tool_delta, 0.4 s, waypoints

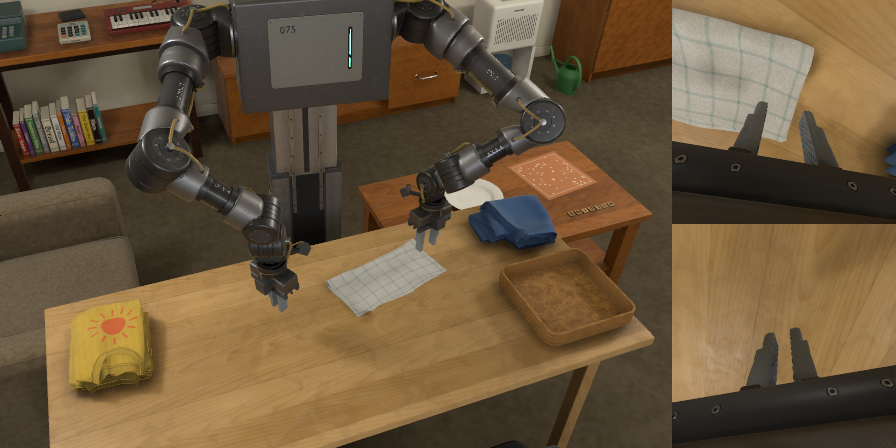R -132 1145 1082, 6 100 7, 74 0 -67, 16. L 245 1200 1358, -3 100 -2, 81 4 58, 37. Base. Camera 2037, 0 64 77, 100 0 0

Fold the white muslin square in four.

R496497495500500498504 L499502502 B500500500
